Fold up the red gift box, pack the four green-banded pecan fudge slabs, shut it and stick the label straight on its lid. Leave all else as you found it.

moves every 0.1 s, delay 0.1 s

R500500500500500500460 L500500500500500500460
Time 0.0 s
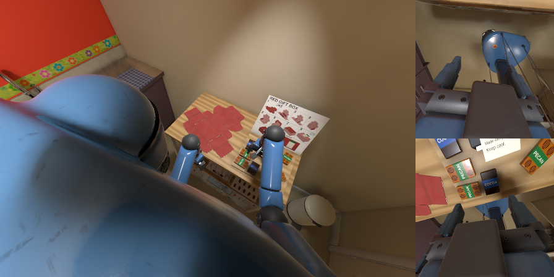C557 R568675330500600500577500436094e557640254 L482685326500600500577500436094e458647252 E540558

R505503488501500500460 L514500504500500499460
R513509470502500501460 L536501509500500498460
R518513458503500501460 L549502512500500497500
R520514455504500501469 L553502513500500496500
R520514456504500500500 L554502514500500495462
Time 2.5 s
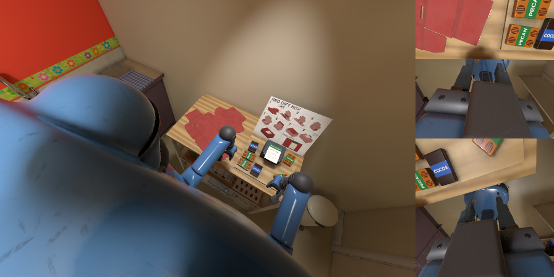C557 R585687292498599511577509437046e554651216 L528687338511599500577492436046e471651282 E540558

B499537490
B499541489
B498544488
B498548487
B498551486
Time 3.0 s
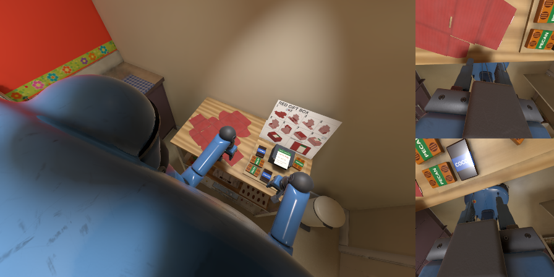C557 R585687291498599510577509437046e555651215 L528687338511599500577491436046e472651281 E540558

B498553485
B498555484
B499557484
B499558484
B498558484
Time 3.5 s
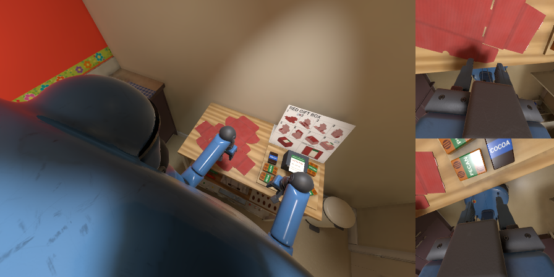C557 R585687292498599511577508437046e556651215 L529687338511599500577491436046e472651280 E540558

B498558484
B498558484
B498556485
B498554485
B498552486
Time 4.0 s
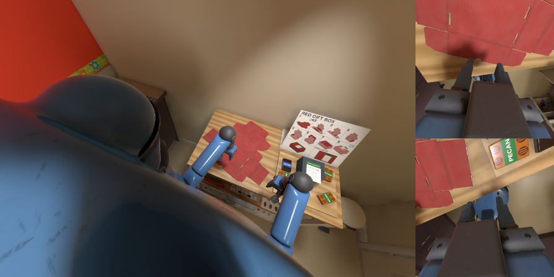C557 R585687291498599510577508437046e556651215 L529687338511599499577491436046e473651280 E540558

B498550486
B499546487
B499542488
B498538490
B498534491
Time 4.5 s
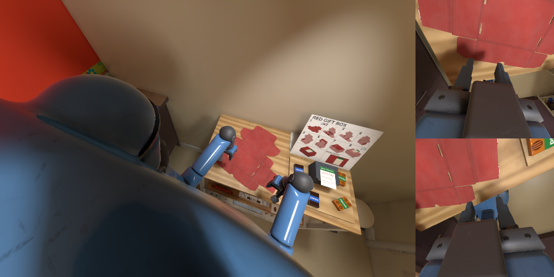C558 R585687291498599510577508437046e555651215 L529687338511599499577491436046e472651280 E540558

B499530492
B499525493
B499519494
B499513496
B500508498
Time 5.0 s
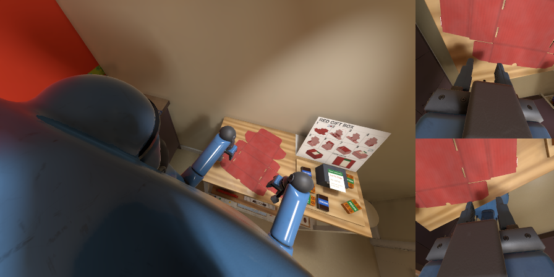C558 R585687291498599510577508437046e554651215 L529687338511599499577491436046e471651281 E540558

hold
hold
hold
hold
hold
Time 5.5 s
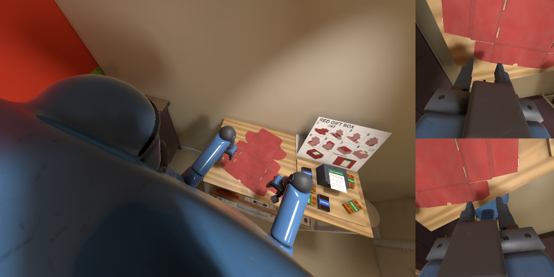C557 R585687292498599510577508437046e552651216 L529687338511599500577491436046e470651283 E540558

hold
E490499
E466497
E433495
E401492
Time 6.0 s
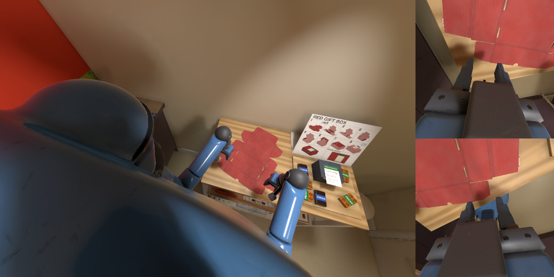C557 R580687298497599510582508443046e554651220 L521687340511599500581491442046e467652280 E535558

E379491
E371490
E381491
E405492
E441495
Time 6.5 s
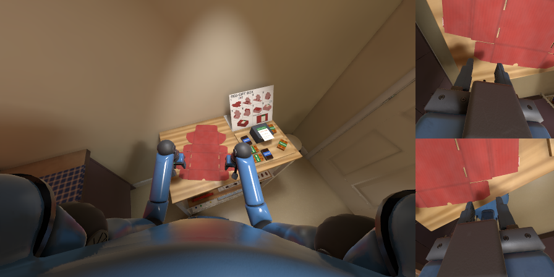C554 R527688332491599506600508502046e552652254 L455688330509599507600491502046e447652250 E499555

hold
hold
hold
hold
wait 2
R497519500 L498519500
